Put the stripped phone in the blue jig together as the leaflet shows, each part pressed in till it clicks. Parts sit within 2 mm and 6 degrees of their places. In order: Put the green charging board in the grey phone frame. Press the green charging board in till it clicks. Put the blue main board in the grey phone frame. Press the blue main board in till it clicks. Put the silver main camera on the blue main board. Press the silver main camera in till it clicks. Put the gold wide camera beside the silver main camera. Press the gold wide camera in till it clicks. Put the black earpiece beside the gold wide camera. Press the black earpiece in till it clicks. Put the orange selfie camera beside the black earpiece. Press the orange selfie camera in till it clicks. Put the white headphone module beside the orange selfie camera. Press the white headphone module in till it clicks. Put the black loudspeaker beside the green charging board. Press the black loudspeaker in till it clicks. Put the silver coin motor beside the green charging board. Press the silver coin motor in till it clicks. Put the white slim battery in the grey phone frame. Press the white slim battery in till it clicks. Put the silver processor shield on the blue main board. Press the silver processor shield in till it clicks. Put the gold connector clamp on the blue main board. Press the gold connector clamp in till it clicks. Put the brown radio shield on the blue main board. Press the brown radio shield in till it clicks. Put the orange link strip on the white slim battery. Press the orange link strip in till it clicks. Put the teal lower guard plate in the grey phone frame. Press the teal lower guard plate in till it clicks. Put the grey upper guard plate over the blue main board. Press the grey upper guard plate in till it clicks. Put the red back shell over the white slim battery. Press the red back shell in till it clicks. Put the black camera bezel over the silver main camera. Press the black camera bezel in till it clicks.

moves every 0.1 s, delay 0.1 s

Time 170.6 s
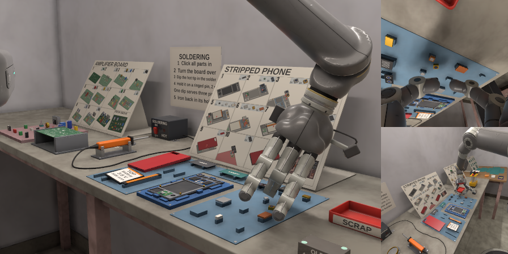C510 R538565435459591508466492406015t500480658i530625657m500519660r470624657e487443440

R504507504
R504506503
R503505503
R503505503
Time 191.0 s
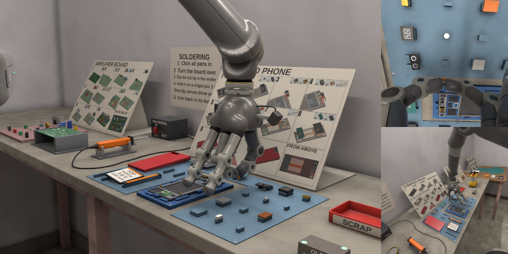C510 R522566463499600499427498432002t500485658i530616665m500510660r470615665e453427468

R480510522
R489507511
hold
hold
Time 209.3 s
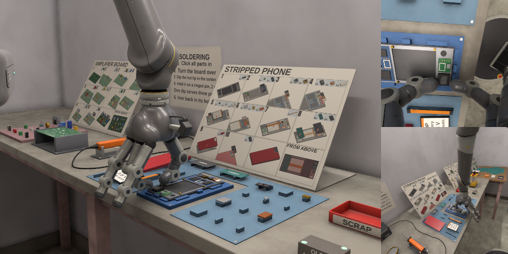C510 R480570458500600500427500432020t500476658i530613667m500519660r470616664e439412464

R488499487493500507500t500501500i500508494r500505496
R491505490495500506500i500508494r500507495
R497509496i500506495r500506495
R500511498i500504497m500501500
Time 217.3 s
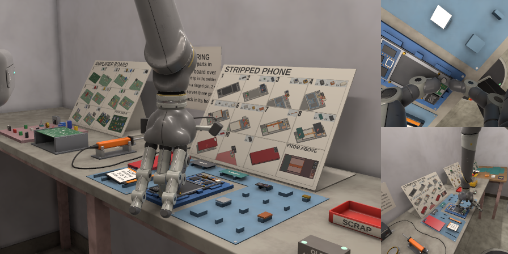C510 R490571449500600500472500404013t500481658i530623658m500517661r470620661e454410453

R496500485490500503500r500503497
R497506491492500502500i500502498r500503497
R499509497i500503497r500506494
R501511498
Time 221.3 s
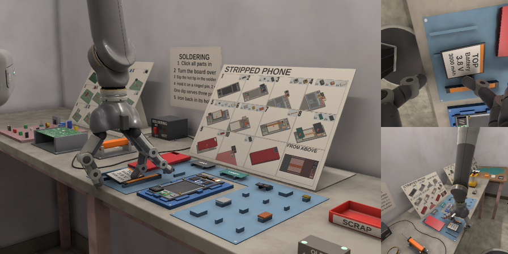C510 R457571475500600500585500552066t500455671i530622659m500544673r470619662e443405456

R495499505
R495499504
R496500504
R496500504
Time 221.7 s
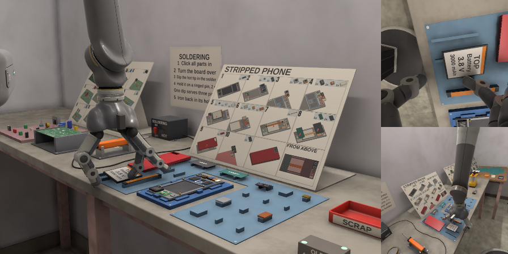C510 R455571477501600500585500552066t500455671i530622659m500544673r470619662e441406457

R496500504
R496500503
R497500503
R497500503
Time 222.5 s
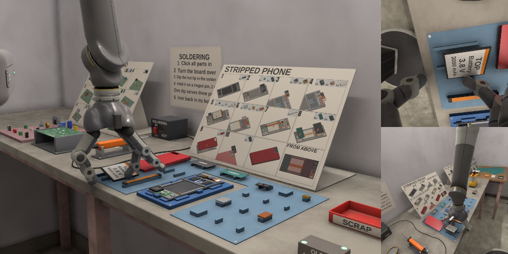C510 R452571479501600500585500552066t500455671i530622659m500544673r470619662e439406459

R501493499t500505492m500495492
R500491500500502501500m500495492
R500491502500510501500t500503496m500500501
R501491505500520500500t500500502i500501499m500499501r500504497
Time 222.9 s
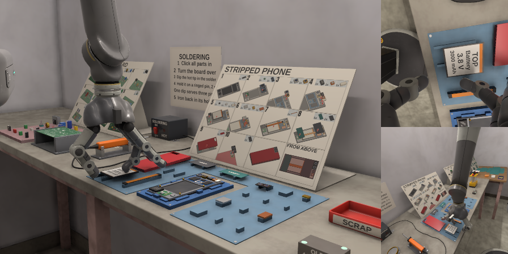C510 R452568479500600500587500549055t500460665i530621660m500538665r470619662e438404457

R501492510500531500500t500498502i500503497m500499498r500506495
R502494514500538500500t500500499m500500499
R503497516500542500500t500500501i500502498m500499499r500501499
R503500518500544500500t500501498i500504496m500500499r500501499e483506512
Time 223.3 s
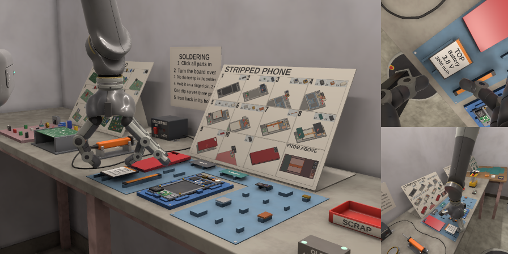C510 R453564484500600500600500501055t500460665i530620661m500538666r470624658e433402457

R502503517500543500500t500501499i500503497m500498499e484509514
R502506514500539500500t500501499i500502498r500499501e486511515
R502509509500530499500t500500499i500503497m500500499r500501499e491511513
R501509505500520499500i500503497m500501499
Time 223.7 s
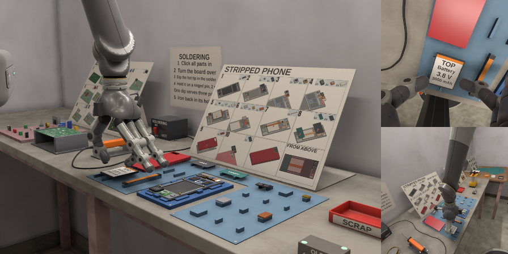C510 R454566491499600500581500441052t500461664i530618662m500536665r470624658e426406464

R500505502500509500500i500503497
R500501500500502500500t500500499i500503497r500502498
hold
Ri500505496
R500500499500500500500r500503497
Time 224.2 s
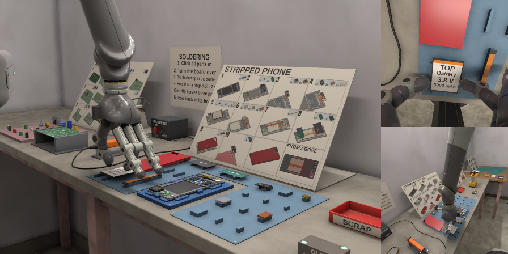C510 R454568492500600499572500431053t500461662i530616665m500537664r470623659e425408466

R501500499500502500500
R502499499500504500500i500505496
R502499500500505500500i500505496
R502500500500504500500
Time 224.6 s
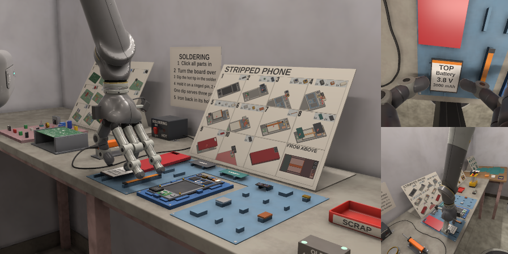C510 R455568491500600499570500429053t500461662i530621660m500537664r470622659e425408466

R501500500500503500500
hold
hold
R500505500
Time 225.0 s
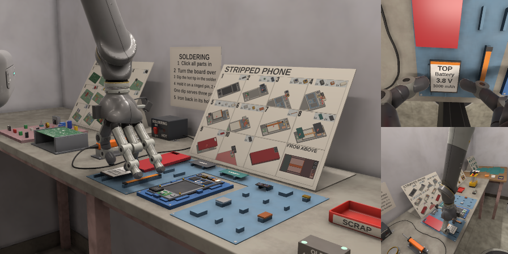C510 R455568492500600499567500425053t500461662i530625657m500537664r470622659e425409466

R501510500
R501509500
R500506499
hold
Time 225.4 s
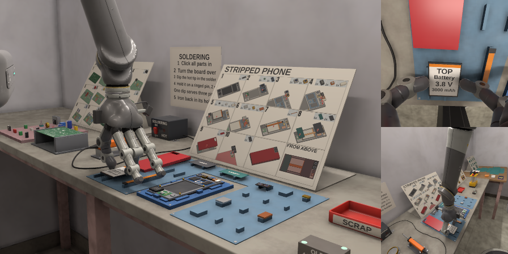C510 R456571492500600499567500426053t500461662i530625657m500537664r470622659e426411468

R500501499
hold
Rt500502498m500496496r500502498
Rt500505496m500495496
Rm500495497
Rt500500501i500499501m500499501
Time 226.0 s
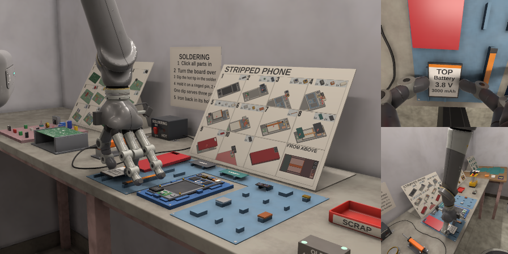C510 R455572491500600500567500426050t500462661i530625657m500536662r470622660e427411468

Rt500500502i500494505m500496501r500499500
Ri500493506m500496500r500497503
Rt500502500i500493506m500496499r500496503
Ri500492506r500497502
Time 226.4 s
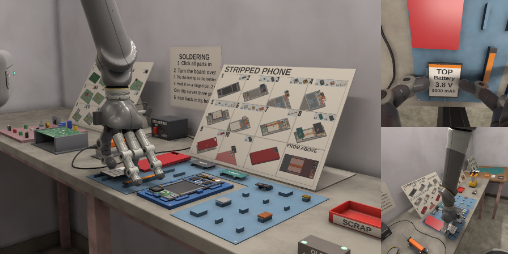C510 R456572491500600499567500426049t500462661i530620661m500535662r470618663e427411468

Ri500493505
Rr500495504
R500499500i500495503m500497499r500495504
R500497500i500495503r500496502
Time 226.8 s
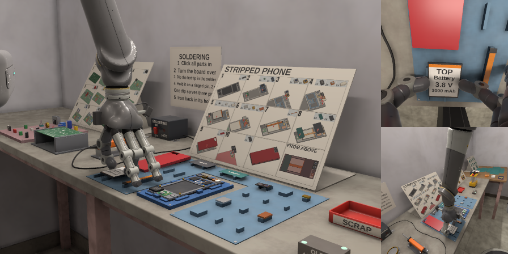C510 R456572491500600499567500426049t500462661i530612667m500535662r470615665e427411468

R500493500r500502498
R501490499i500499501r500503498
R510490493r500498501
R521491485i500501499r500497502
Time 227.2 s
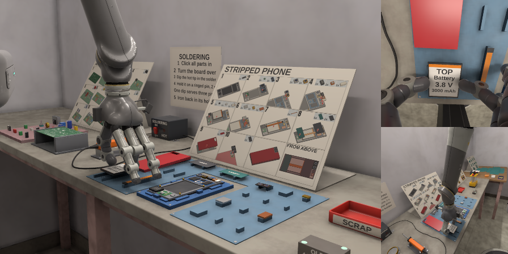C510 R456569491500600500567500426049t500462661i530608669m500535662r470613666e425409467

R532492477500499500500r500500499
R539493471i500501499r500499500
R544496468
R547499466
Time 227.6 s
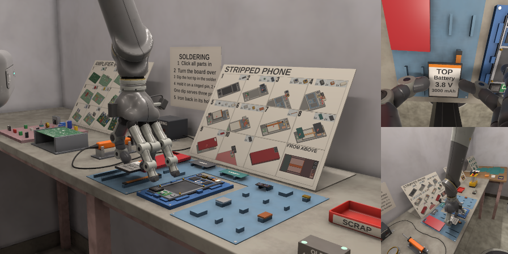C510 R468565482500600500568500426049t500462661i530609669m500535662r470611667e434406461

R546502467
R542504470
R533507476
R523510483i500501500m500498499r500501500
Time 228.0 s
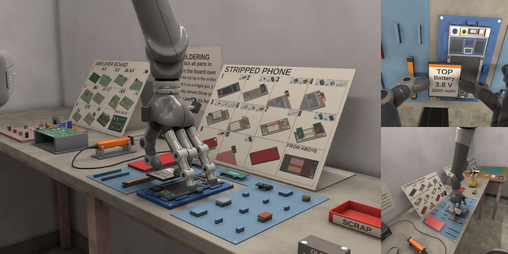C510 R488566468500600500568500426049t500462661i530609668m500535662r470609668e450407453

R512507491
hold
hold
hold
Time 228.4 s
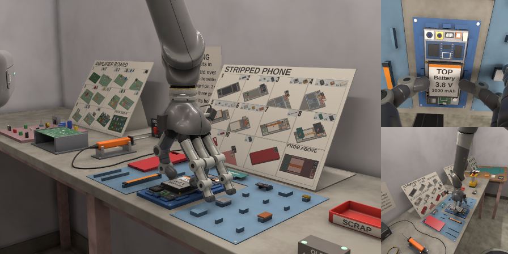C510 R495569463500600500568500426049t500463661i530611668m500535662r470611668e456410451

R500503500
R499505500
R499504500
R500502500500500501500t500501499i500501499
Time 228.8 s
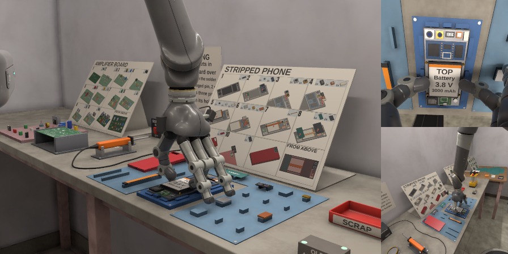C510 R495570463500600499568500426049t500463661i530611668m500535662r470611668e456411451

Ri500500499m500499500
Rt500499501i500500501m500501501
Rt500498503m500502503
Rm500502503
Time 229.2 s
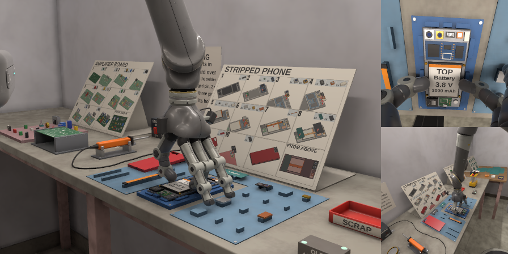C510 R495571463499600499568500426049t500462660i530611668m500535662r470610668e457411452

hold
R500499500
R500495500m500501501
R501491498499500499500t500502496i500514488m500497495r500514489
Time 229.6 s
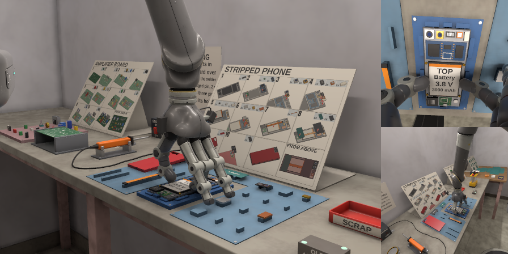C510 R495570463499600500568500426052t500461663i530610668m500537665r470610668e457411451

R508493490497500496500t500502497i500513489m500498500r500513490
R515500483495500494500t500502497i500506495m500498500r500506495
R514503485495500495500t500501498i500505496m500501500r500505496
R509503491496500497500t500500501i500500501m500497498r500499500
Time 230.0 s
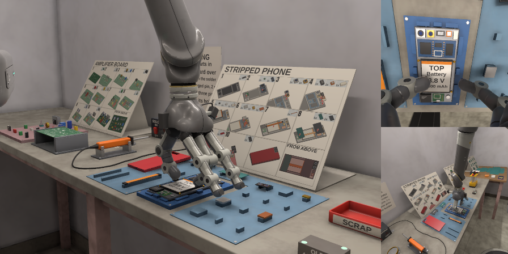C510 R498568459504600495567494426049t500463661i530621659m500535664r470622660e454410453

R504505496i500496503r500496503
R501509499t500499500i500502498m500499497r500501499
R501511499t500500499i500503498m500501500
R501514499t500501500i500500501m500499499r500506495
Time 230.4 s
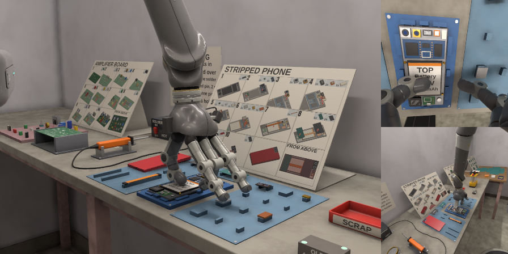C510 R500570457506600492567490427046t500464659i530620661m500533662r470616665e454412455

R501513498i500502499m500500499r500505496
Rt500501502r500504496
hold
R502509497r500502498
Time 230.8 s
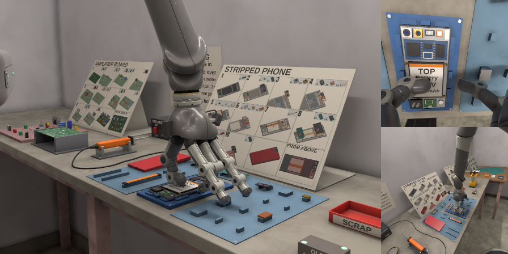C510 R500571457505600494568492427044t500465655i530624658m500533660r470623659e456413454

R502507497t500504504m500496500
R502498497m500497500
R505489495t500502503i500499501m500497499r500497503
R516488487501500500500t500502500i500497503m500497499r500493506
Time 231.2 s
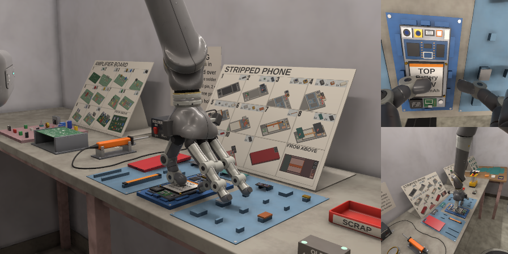C510 R500571457506600493567491427041t500467657i530624658m500531660r470625657e455412454

R528491478503500503500i500495504m500497499r500493506
R536499472504500505500t500503500i500502498m500498501r500502498
R534506474505500505500t500504501m500496501
R519505485t500504501m500496501
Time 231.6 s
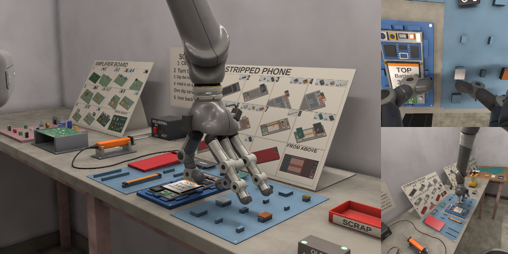C510 R511568448502600497568496426036t500469657i530620661m500528659r470619662e464411445

Rt500504500m500496500
Rt500499500m500499500
Rt500501499i500497502m500497499r500497502
R501501500t500502500i500500499m500498500r500501499
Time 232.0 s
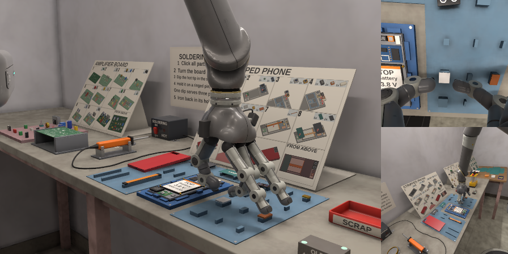C510 R516569444500600500568500426028t500473658i530624657m500524660r470624657e469413439

R500505499t500501499i500499501m500498499r500500501
R499509500500499500500t500501500i500498502m500498500r500498502
R500509500i500501499m500499500r500501500
R500506500t500501500i500498502m500499500r500499501
